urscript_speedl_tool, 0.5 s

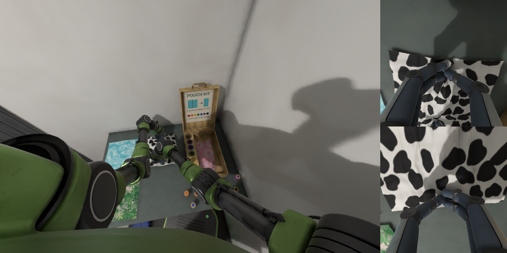R -210 902 331, 2 100 0, 99 -2 15, 0, tips 0 -6 141, 12 5 144, -12 5 144. L -234 903 523, -2 100 0, 99 2 15, 0, tips 0 9 142, 12 -2 144, -12 -3 144. Base. Camera 918, 0 82 58, 100 0 0

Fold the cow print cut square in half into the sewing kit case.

speedl(in_tool([0.000, 0.000, 0.000, 0.00, 0.00, 0.00]), a=5) # right
rq_move(213) # right
set_thumb([0.000, -0.008, 0.001]) # right
set_index([0.000, 0.003, 0.000]) # right
set_middle([0.000, 0.007, 0.001]) # right
speedl(in_tool([0.000, 0.000, 0.000, 0.00, 0.00, 0.00]), a=5) # left
rq_move(255) # left
set_thumb([0.000, 0.013, 0.006]) # left
set_index([0.000, -0.011, 0.006]) # left
set_middle([0.000, -0.011, 0.006]) # left
set_base([0.000, 0.000, 0.000])
